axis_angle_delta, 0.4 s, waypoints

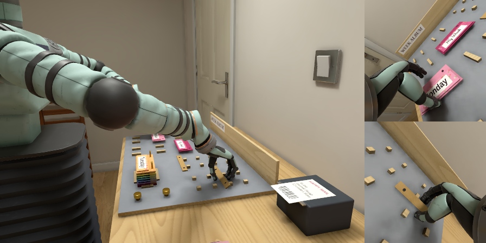R 572 -241 25, 0 0 -100, 99 -11 0, 28, tips 13 19 104, 20 59 105, 5 60 105. L 467 224 55, 0 0 -100, -99 11 0, 67, tips 13 1 104, 18 -79 106, 4 -79 105. Base. Camera 271 -861 392, 27 92 -27, 96 -29 -4

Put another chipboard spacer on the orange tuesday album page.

right position: 0.0 0.0 0.0; rotation: 0.89 -0.29 -0.34 0.1; gripper: 1.8; thumb: 0.0 0.4 0.0; index: 0.0 -0.5 0.0; middle: 0.0 -0.5 0.0
left position: 0.0 0.0 0.0; gripper: 6.8; thumb: 0.0 0.0 0.0; index: 0.0 -0.1 0.0; middle: 0.0 0.0 0.0
base: 0.0 0.0 0.0
